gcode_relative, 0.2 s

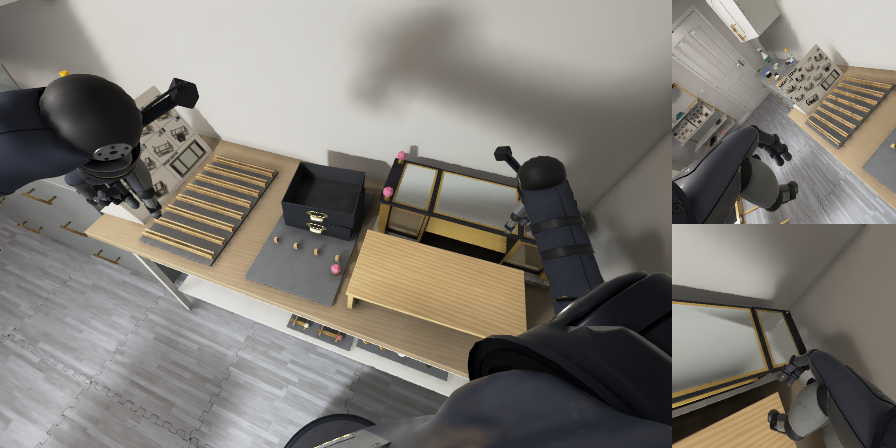R 329 -615 252, 0 10 -100, -7 -99 -10, 42, tips 15 18 124, 24 75 125, 6 75 125, -10 40 66, -21 40 59. L 530 101 475, 0 1 -100, -87 -50 0, 29, tips 15 -25 124, 24 -68 125, 7 -69 125, -10 -40 66, -21 -39 60. Base. Head -25 52. Camera 118 -32 827, 56 -26 -79, -43 -90 0

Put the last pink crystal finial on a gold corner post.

T1 G91 G1 X23.8 Y47.0 Z-3.7 A0.1 B-0.1 C9.3 S41.6
T2 G91 G1 X0.0 Y0.0 Z0.0 A0.0 B0.0 C0.0 S29.0
